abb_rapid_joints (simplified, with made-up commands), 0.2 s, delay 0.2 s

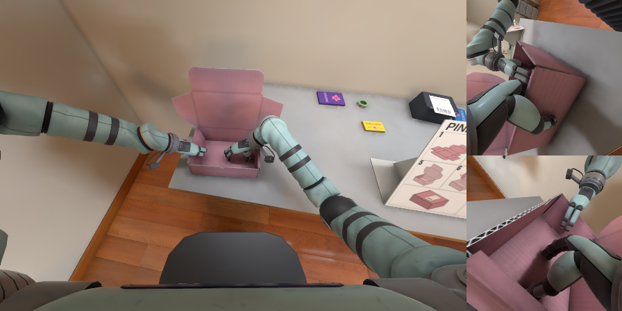R joints 35 13 -25 88 81 -97 -18, 456 -24 15, 1 1 -100, 9 100 1, 59, tips 13 5 105, 18 76 105, 3 77 105. L joints 89 58 -119 105 -13 0 58, 472 141 35, 42 -4 -91, 8 100 0, 19, tips 13 -28 103, 18 -60 105, 3 -59 104. Torso joints 250. Base. Head 0 52. Camera 124 -2 582, 52 0 -85, -1 -100 0
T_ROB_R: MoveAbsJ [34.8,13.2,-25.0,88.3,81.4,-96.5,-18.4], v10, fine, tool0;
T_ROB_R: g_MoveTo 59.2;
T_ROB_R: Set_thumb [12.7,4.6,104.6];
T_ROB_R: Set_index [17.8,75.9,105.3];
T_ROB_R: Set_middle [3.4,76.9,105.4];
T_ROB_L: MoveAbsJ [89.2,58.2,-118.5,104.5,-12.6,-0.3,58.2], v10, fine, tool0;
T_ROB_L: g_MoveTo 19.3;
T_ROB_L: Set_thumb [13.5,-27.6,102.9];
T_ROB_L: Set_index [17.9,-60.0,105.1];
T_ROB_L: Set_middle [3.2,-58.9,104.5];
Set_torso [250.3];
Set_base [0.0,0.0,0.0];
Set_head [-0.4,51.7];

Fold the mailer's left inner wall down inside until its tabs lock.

T_ROB_R: MoveAbsJ [34.6,12.8,-25.2,86.7,80.5,-96.0,-19.3], v40, fine, tool0;
T_ROB_R: g_MoveTo 67.9;
T_ROB_R: Set_thumb [13.7,0.5,104.6];
T_ROB_R: Set_index [17.8,76.2,105.3];
T_ROB_R: Set_middle [2.4,85.9,106.4];
T_ROB_L: MoveAbsJ [89.3,58.4,-118.7,104.2,-12.6,0.1,58.2], v20, fine, tool0;
T_ROB_L: g_MoveTo 0.0;
T_ROB_L: Set_thumb [15.5,-47.1,94.9];
T_ROB_L: Set_index [16.7,-36.9,98.1];
T_ROB_L: Set_middle [4.1,-48.1,101.4];
